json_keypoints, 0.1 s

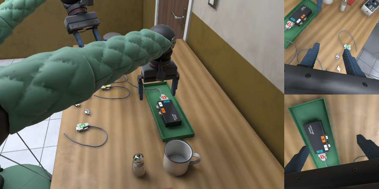R 845 -46 146, 1 -1 -100, -99 -16 -1, 110. L 614 77 267, 35 -55 -76, -84 -54 0, 54. Camera 748 -628 621, 6 77 -63, 100 -6 2
{"right": {"points": [843.7, -44.8, 266.4, 909.3, -35.3, 147.2, 781.3, -55.8, 145.6]}, "left": {"points": [572.2, 143.3, 358.1, 582.8, 57.7, 266.8, 645.1, 97.3, 266.8]}}

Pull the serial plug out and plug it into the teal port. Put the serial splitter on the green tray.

{"right": {"points": [839.7, -44.7, 269.8, 904.7, -35.3, 150.3, 776.6, -55.6, 149.4]}, "left": {"points": [573.4, 143.4, 357.8, 583.9, 57.8, 266.5, 646.3, 97.5, 266.4]}}
